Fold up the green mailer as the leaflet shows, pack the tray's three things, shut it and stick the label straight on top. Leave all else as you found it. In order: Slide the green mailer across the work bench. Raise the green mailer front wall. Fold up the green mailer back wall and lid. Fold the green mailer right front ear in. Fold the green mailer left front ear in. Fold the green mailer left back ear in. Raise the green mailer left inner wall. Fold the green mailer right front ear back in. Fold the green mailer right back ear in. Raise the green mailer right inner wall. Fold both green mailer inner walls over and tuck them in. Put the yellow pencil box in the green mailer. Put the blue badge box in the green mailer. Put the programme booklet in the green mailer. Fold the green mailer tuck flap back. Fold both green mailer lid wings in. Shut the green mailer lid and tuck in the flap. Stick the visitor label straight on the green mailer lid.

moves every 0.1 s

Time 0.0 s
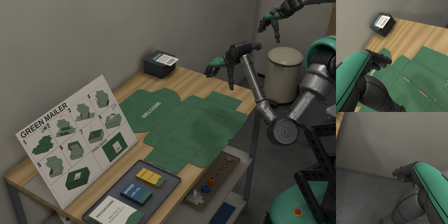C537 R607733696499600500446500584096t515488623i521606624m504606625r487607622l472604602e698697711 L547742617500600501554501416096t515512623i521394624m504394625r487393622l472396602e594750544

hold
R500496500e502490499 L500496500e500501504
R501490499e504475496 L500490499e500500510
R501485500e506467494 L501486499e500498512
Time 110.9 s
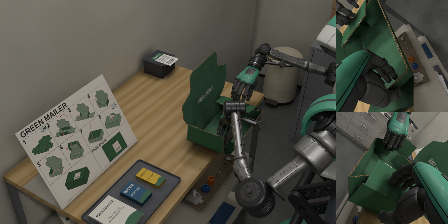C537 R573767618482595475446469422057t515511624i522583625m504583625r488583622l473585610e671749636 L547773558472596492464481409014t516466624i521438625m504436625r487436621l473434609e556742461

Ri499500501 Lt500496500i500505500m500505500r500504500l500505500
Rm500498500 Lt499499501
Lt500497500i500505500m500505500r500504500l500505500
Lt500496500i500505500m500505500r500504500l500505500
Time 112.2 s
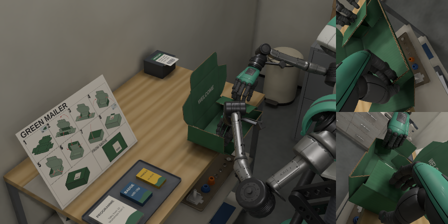C537 R573767618482595475446469422056t515511624i521582626m504582625r488583622l473585610e671749636 L547773558472596492464482409000t516460624i521446626m503448624r487450622l473449609e556742461

hold
Lm501506497r501503499
hold
Ri500500499 L499500500
L498501502499501499500
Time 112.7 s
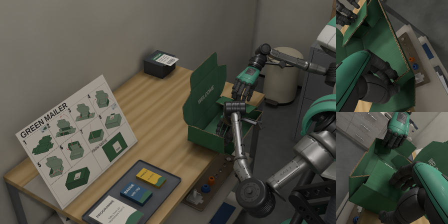C537 R573767618482595475446469422056t515511624i521582625m504582625r488583622l473585610e671749636 L547773559472596492463482409000t516460624i523446626m504448624r488451622l473450609e556742461

L496502503498502497500
L494503505498503496500
Ri500500501 L493505505497504496500
L494506505497505496500r500504498
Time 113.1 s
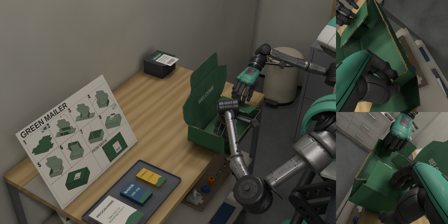C537 R573767618482595475446469422056t515511624i521582625m504582626r488583622l473585610e671749636 L546774560477597491459482411000t516460624i523447625m504448624r488451622l473450609e555742465

L494506506497506496500
L494507506498506497500
L495507505498506498500r501505497
hold
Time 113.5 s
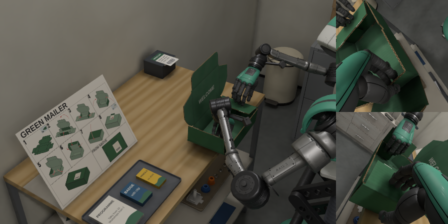C537 R573767618482595475446469422056t515511624i521582626m504582626r488583622l473585610e671749636 L544775563481598490450481415000t516460624i523447625m504448624r487451622l473450609e554743470

L498504501499501500500
Rm500500499
L499503499500500500500
hold
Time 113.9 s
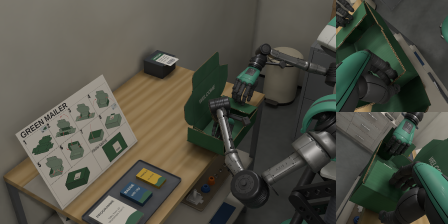C537 R573768618482595475446469422056t515511624i521582626m504582625r488583622l473585610e671749636 L544776563482598490449481416000t516460624i523447625m504448624r487451621l473450609e554743471

hold
R496504495504500497500t500502500i500499500m500499501r500498500l499499500 L498503500
R493508490508499494500t501505500i500498500r500495500l499496500 Lt501478490i497514494m500504498r501504498
R493511489510499493500t501515498i500493499m500497500r500496500 L499503499t500492497i499504498m500501499r500501499
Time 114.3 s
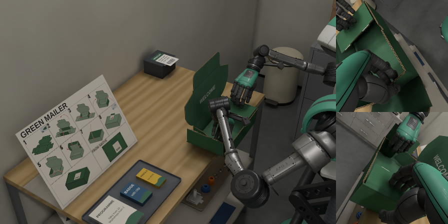C537 R572769616487597481445477419051t515514624i521581626m504580625r488580622l472582610e668749637 L544776563482598490449481416000t516461624i524447625m504448624r487451621l473450609e554743471

R494511492510500493500t501519497i500490499m500496500r500496500l500496499 L499501499t500501500i500499500m500499500r500499500l500499500
R496510495509500494500t502526494i500485497m500492499 L500498498500500501500t500501500i500498500m500498500r500498500l500498500
R498507497507500495500t501518496i500488498m500492500r500493500l500494500 L501492498500499502500i500499500m500499500r500499500l500499500
R500505499t499487503i500503501m500500501r500499500l500500501 L501480499m500499500r500499500l500499500
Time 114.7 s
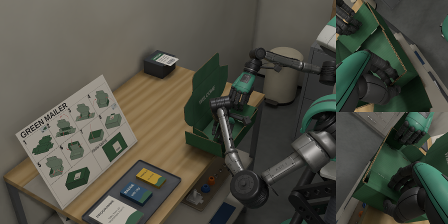C537 R570772615495600493444491418026t516532622i521571624m504574624r488575622l472577609e664748637 L544773562480597489450481416002t516463624i524445625m504447624r487449621l473448609e554742470

Rt499482503i500506501l500501500 L500468499501499501500t500502500i500498500m500497500r500497500l500497500
Rt499480502i500507501m500503501 L499462499501498500500t499509500i500490500m500491501r500490500l500486500
R500502500500500499500t500493501i500505501 L498460498501498499500t499503500i498496500m500496501r500492500l500492500
Rt500501500i500501500 L496465495503499497500t499506500i498493500m500492501r500492500l500491500
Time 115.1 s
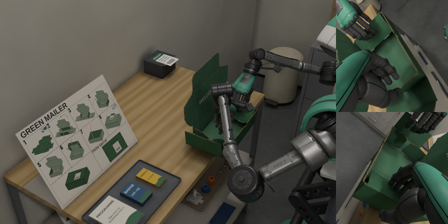C537 R570773615495600493444491418050t515514625i521579626m504577625r488577622l472579609e664748637 L543757562481598491451483414014t515468624i523439625m504440625r487441621l473438609e550738471

R501501500i500499500 L493473490505499495500t500502500i498498500m500497500r500494500l500496500
L488485483508500492500t500507500i499493500m500491500r500490500l500492500
Ri500498500 L484494478511501490500t500502500i499499500m500498500r500496500l500497500
Ri500499500m500498501 L482500475513501488500t500506500i499494500m500493500r500493500l500493500
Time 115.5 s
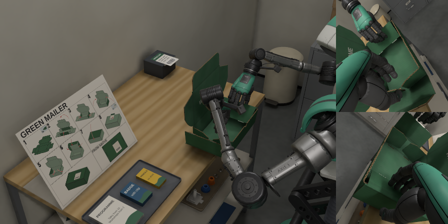C537 R571773615495600493444491418046t515517625i521577626m504578625r488577622l472579609e664748637 L539752556491600502450497413024t515473624i521434625m504434625r487433621l473432609e552736463

L481503475514501487500t500502500i500498500m500498500r500498500l500497500
L480504475514501487500t500508500i500492500m500493500r500493500l500492500
Rm500498500 L480504475514501487500t500502500i500498500m500498500r500498500l500498500
L482505476513501487500t500507500i500494500m500493500r500494500l499494500
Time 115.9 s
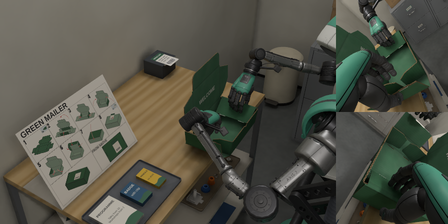C537 R571773614495600493444491418045t515517625i521577626m504577626r488577622l472579609e664748637 L531753544511596526452528417035t515478624i521428625m504428625r487428621l473426609e559738452

Rm500498499 L484508478513501488500t500502500i500498500m500498500r500498500l499498500
L488513484511501490500t500508500i500493500m500493500r500493500l500493500
Rm500498499 L493519490508501493500t500502500i500498500m500499500r500498500l500498500
L498525497506501495500t500507500i500493500m500493500r500493500l500494500
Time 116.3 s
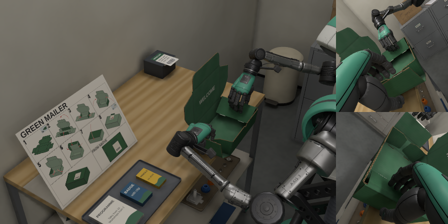C537 R571773614495600493444491418045t515517625i521577626m504577625r488577622l472579609e664748637 L527759538523588540456547423045t515483624i521423625m504423625r487422621l473421609e563742450

Rm500497500 L500527500505501497500t500507500i500493500m500493500r500493500l500495500
L501518501t500507500i500492500
L501507501500500500500i500494500m500496500l500496500
hold
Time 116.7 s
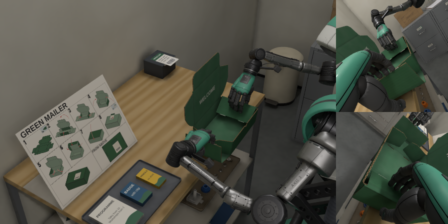C537 R571773614495600493444491418045t515517625i521577626m504576625r488577622l472579609e664748637 L527765539525586543456550425060t515490624i521415625m504416625r487416621l472414609e565745451

hold
hold
hold
L499493501
Rm500499500 L497486501i500501500
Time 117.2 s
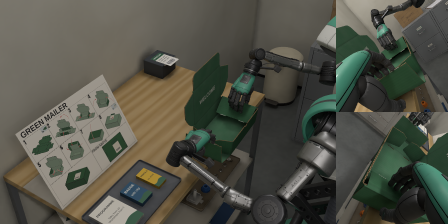C537 R571773614495600493444491418045t515517625i521577626m504576625r488577622l472579609e664748637 L527765539525587543456550425061t515491624i521414625m504415625r487416621l472413609e565745451

L494484497499499501500
L492489491497499501500
L489494484496500502500i500501500
L488498481496500503500e496488493
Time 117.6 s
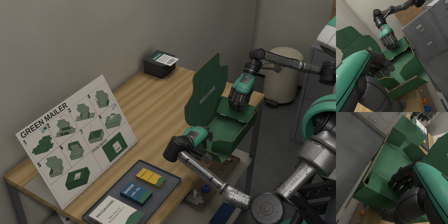C537 R571773615495600493444491418045t515517625i521577626m504576625r488577622l472579609e664748637 L523759535523589540456547423061t515491624i521415625m504415625r487416621l472413609e563742450

L492499488497500502500
hold
Rm500500499 L500500500
hold
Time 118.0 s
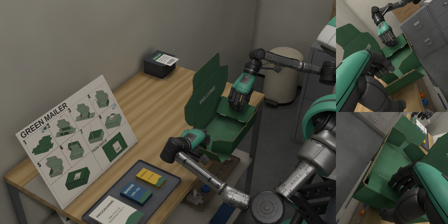C537 R571773615495600493444491418045t515517625i521577626m504576625r488577622l472579609e664748637 L521759532522590538455544422061t515491624i521416625m504415625r487416621l472413609e562740449

L499501499t500498500i500502500m500502500r500501500l500502500
L495511493497500502500t500495500i500503500m500501500
Rm500499501 L492523489493500504500t500498500i500502500m500502500l500501500
L494531494493500504500t500495500i500503500r500501500
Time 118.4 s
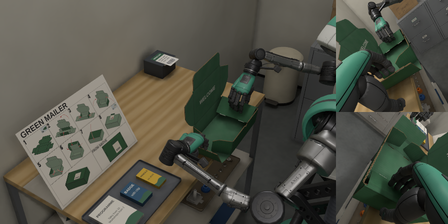C537 R571773615495600493444491418045t515517625i521577626m504577624r488577622l472579609e664748637 L519764529519592534454539420056t515488624i521418625m504416625r487416621l473415610e562740449

L499533503496500503500t500501500i500499500
L504529512497500502500i500499500
L508522517i500499500
Rm501499501 L511515521
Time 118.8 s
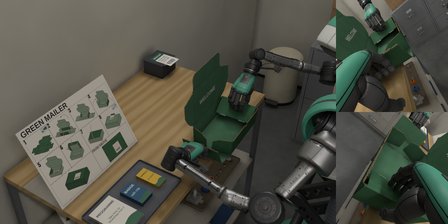C537 R571773615495600493444491418045t515517625i521577626m504576625r488577622l472579609e664748637 L520776533517594529453534418056t515488624i521418625m504418625r487417621l472415610e563743452

L513511523
L513506524501500500500
L514502523502500499500
L515499522504500498500
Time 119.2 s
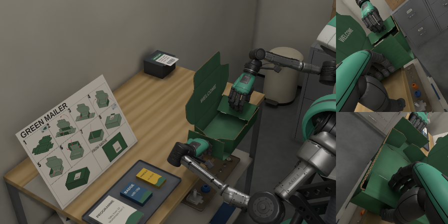C537 R571773615495600493444491418046t515516625i521577626m505576626r488577622l472579609e664748637 L526780543518594530453535419055t515488624i521418625m504420625r487417621l472415610e564747455

Rt500502500 L515497522505500498500m500498501
Rm499501500 L514494521505500497500m500496501e501505506
Rt501505500i500499500m499499500r500499500l500498500 L513493519504500497500m500495501
Rt501511499i500496499m499498499r500493500l500493500 L510495515503500498500i500493501
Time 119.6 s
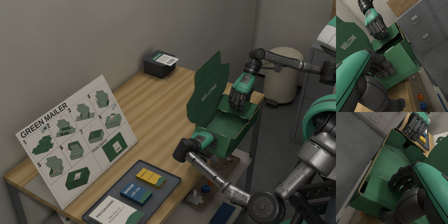C537 R571773615495600493444492418050t514511625i521577626m504576626r488577622l472579609e664747637 L530778550521591536455541421052t515488624i521423625m504421625r487417621l472415610e565749458

Rt502517498i500493499m500496499 L506498510502500499500i500492501m500494501
Rt502524496i500490498m500494498 L504502505i500491501m500494501
Ri500493499 Li500490500m500494501
Rt502518498i500497500m500497500 L502503502i500489500
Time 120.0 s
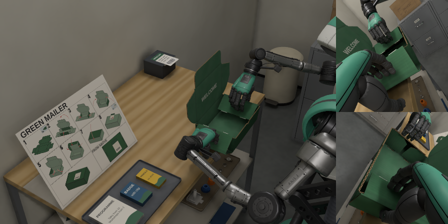C537 R571773615496600493444492418042t514514624i521569624m504572624r488570622l473572609e664747637 L532775553522590539456544422053t515489624i521423625m504418625r487417621l472415610e565750458

Rt501513499i500501501m500501501 L502501502i501488500
Rt501509499i500503500m500502501 L501494502500500500500i501491500
Rt501507499i500504500 L501488502502500499500t500499500i500497500m500497501r500502500l500502500
Rt501504499 L503484504504500498500t500494499i500506500m500501500
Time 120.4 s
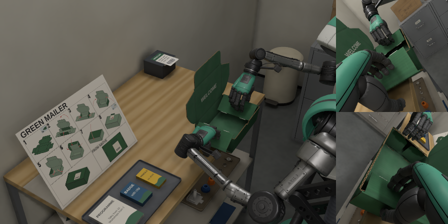C537 R571773615496600493444492418042t515516624i521571625m504574625r488570622l473572609e664748637 L533772554522589540456546423060t515488624i521411625m504415625r487417621l473415610e565750459

Rt500501500i500503500 L505485507505500497500t501486499i499512500m500506499r500502500l500503500
L506488510505500497500t501478497i499515500m500508499
Rt499500500 L508491512505501497500t502478496i500514499m500509499r500502500
Rt500501500 L509494514505501497500t499509501i500498500m500500501
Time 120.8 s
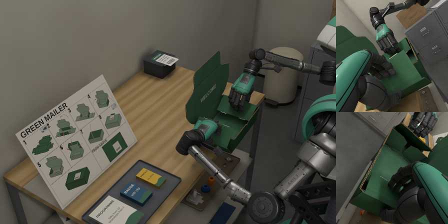C537 R571773615495600493444491418044t514515624i521574625m504574625r488570622l473572609e664748637 L535767558526585546458553427028t516468622i521428625m504424624r487419621l473418610e565751460

Rt501500500i500501501 L509497514504500497500t499516503i501494501m500499501r500502500l500502500
Rm500501500 L509500515503500498500t499517503i500491501m500497501l500501500
L509503514t500506500i500498500m500499500r500502500l500502500
L508504512500500501500m499500500
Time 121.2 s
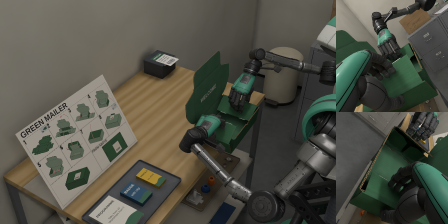C537 R571773615495600493444491418045t515514624i521575626m504574625r488570622l473572609e664748637 L539767564529582550459558429047t515484625i521421626m504423625r487421621l473419610e566754464

L506505509498500502500t500498500i500503500m500502500r500502500
L503505505494499504500t500495500i500501500m500501500r500502500l500502500
L501504502490499505500t500489499i500504500m500502500r500504500l500504500
L501504501487500507500t501479496i500509499m500505499r500504500l500504500
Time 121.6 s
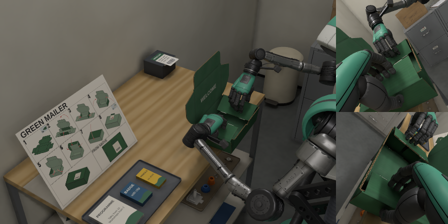C537 R571773615495600493444491418046t515514624i521575626m504575625r488570622l473572609e664748637 L541769567525587543457550425042t515480624i521424625m504423625r487424621l473422610e565753465

L500504501485500509500t502471491i500514497m500508498
L500504502484500510500t502481494i500509498m500506498
L501505502484500510500t501487496i500509498m500506499r500501500l500501500e485486506
L502507503483499510500t500497499i500506499m500504500
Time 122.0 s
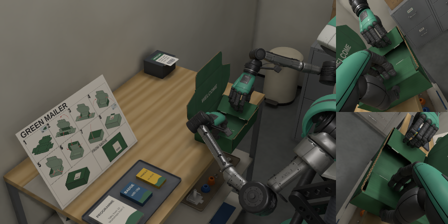C537 R571773615495600493444491418046t515514624i521575626m504575625r488570622l473572609e664748637 L541770567513596523452526417022t516464621i521429624m504427624r487427621l473425610e559748467

L502509503484499510500t499508502i500501500m500501500r500499500l499500500
L501508502489500506500t499516504i500497501m500499501l500499500
Lt499517504i500496501
Lt500510502i500496501r500499500
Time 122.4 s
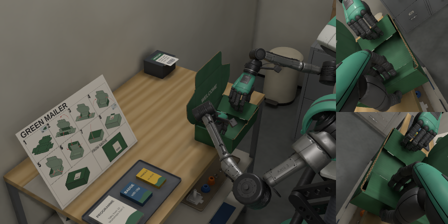C537 R571773615495600493444491418046t515514624i521575626m504575625r488570622l473572609e664748637 L541772568504600508450509414035t515476624i521427625m504426625r487426621l473424610e556745470

L499502499500500500500i500498501m500500501
hold
R499501501t500502500m500499500 L500503500t500497500m500500501r500503500l500501500
R497504505502500499500t500507499i500497499m500498500r500499500 L499506505498500501500t500499500i500502500m500503500r500501500
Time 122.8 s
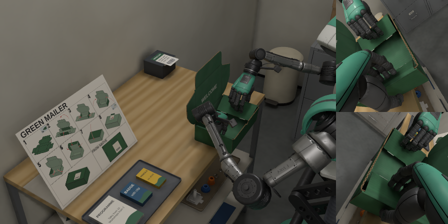C537 R571773615495600493444491418046t515515624i521575626m504575625r488570622l473572609e664748637 L541772568504600508450509414040t515479625i521425626m504424626r487426621l473424609e556745470

R495507509503500498500 L498509510497501502500t500498500m500501500r500502500
R494509510504500497500 L498512511496501502500t500495499i500505499m500502499r500504500l500505500
R495510509505500497500 L498513509495500503500t500493499i500505499m500502499
R497512506506500496500 L498514506494500504500t500493499i500505499m500503500r500504500
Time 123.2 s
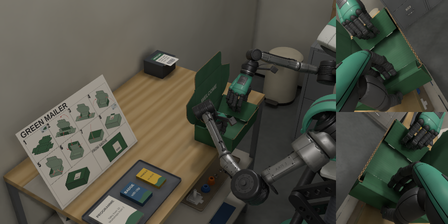C537 R569776618499600498444498417037t515521623i521572625m504573625r488570622l473572609e661747637 L541776571501600502450503414033t515475624i521428625m504426625r487430621l473428610e555746476

R499513504506500495500 L498514502493500504500i499504499m500502500r500501500l500502500
R500513502505500496500t500504500i500497500m500496500l500498500 L499514500494500503500t500495499m500502500l499502500
R501512502504501497500i500496500l500496500 L499512499496500502500t500494499i500504500m500502500r500501500l499502500
R502508503 L499508498t501493499i500504500m500502500l500502500
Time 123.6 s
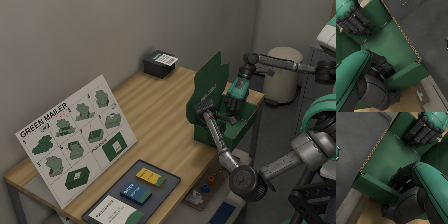C537 R569781620504600506444507417032t515524623i521570625m504571625r488570622l473570609e659747637 L540782572497600494450493414026t515471624i521431625m504429625r487431621l472431610e554746478

R503504504499500500500t500503500i500497500m500497500l500496500 L498505497501500500500t501493499i500505500m500503500r500502500
R503501505497500502500t500503500i500497500m500497500 L498503495503500498500t501492498i500506499m500503499l500502500
R504501506496500503500 L497503494504500497500t500491498i500509499m500504499l500502500
R504501507496500503500 L496502494504500497500i500510498m500505499r500503499
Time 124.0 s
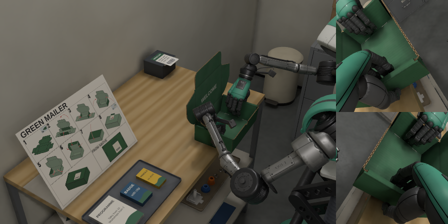C537 R569782620502600503444504417030t515527623i521571625m504572626r488571622l473567609e661747637 L539782571498600497450497414023t515468623i521430625m504429625r487431622l473433610e555746476

R504500507495501503500t500502500i500494499m500495499 L497502494505500497500t501492497i500512497m500506498r501504499
R504500507494501504500t500503499m500494498r500497499l500499500 L497502494505500496500t501492498i499514497m500507498
R504499507494501504500t500504499i500492498m500493498l500499500 L496501493506500496500t501492497i499515496m501508497r501506498l500502499
R503499507495501504500t500504499l500499500 L496501494506499496500t501491497
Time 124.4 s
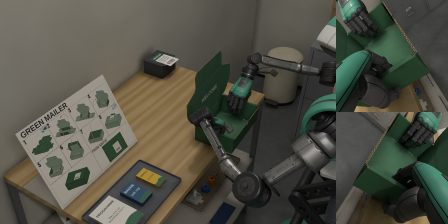C537 R570782621496600493445492417028t516530623i521572626m504573626r487573622l472569609e664748636 L539782570504600507449508414021t516465622i521429626m504428626r488429622l473433610e557747473

R503498507495501504500t500504499i500491498r500497499 L495500494506499496500i500516496
R503498507494501504500t500504499i499490498m501492498 L495499494506499496500t500491497i500517495m500509497l500502500
R503498506494501504500t501504499l500498500 L495499494506499497500t500491497
R503498506495501504500t501504499i499489498 L496499495505499497500t500492497i499516495
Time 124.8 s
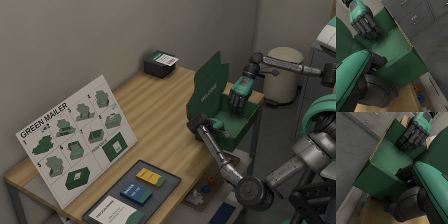C537 R570781622490598485446482418023t516534622i521571625m504572626r487572622l472570609e666750636 L539782570509598516450518415014t516460621i522432625m504431625r488431621l472432609e558749471

R503498505495501503500t501504499m500492498 L497498495505499497500t501492498i499516496m500508498r500505499l500503500
R502498505495501503500t500505499i500489498 L497498495505500497500t501492498i499516496l501504499
R502498505496501503500t500508498i500486497m500489497r500497499e506499501 L497499496505500497500t501492497i499516495m500507497r500505499
Rt501510497i500485497m500489497 Lt501491497i499517495m500508498r500505499l501505499
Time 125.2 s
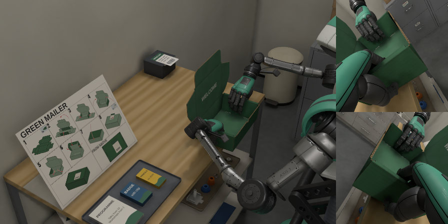C537 R571781622486597478447474420021t516535622i521570626m504571626r487572622l472571610e668750635 L539781569513597522450526417007t516457620i521435625m504435624r488434621l473433609e560750470

R501499504499502501500t501511497m500489497r500497499 L497500497t501490496i499517494m500508497r500505499l500504500
Rt501512496i499485496 Lt501490496r500505499
R501499503500501501500t501513496i499484496m500489497 Lt501488495i499517494m501507497l500504500
Rt502513495i499484495m500488496 Lr500505499
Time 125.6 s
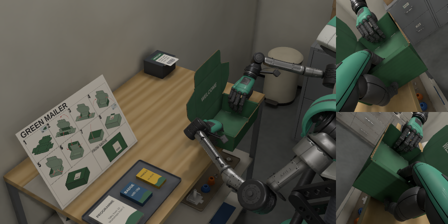C537 R571781622485596477446473420019t515536622i521569626m504570627r487571621l472571610e668750635 L539781569514596523450526417004t516456620i521438625m504437624r487436621l472434609e560750470

R502498503t502514495r501497500l501497499 Ll501505499
Rt502514494i499485495l501496499
Rt502517494i499483495m501488496r500497500 Li500517494m500507498r501505498
R501499503t502517493r500497499l500497500 Lt501487495
